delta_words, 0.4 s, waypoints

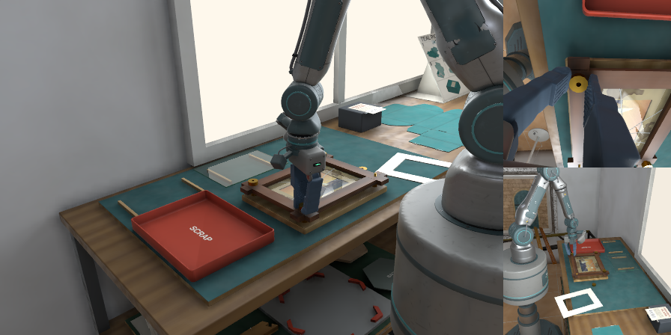R 86 485 885, -1 100 6, -40 -6 91, 24. Base. Camera 557, -2 40 91, 100 6 0

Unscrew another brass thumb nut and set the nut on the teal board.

R left 7 near 9 tipnear 1 ccw 50 close 10 B500500500
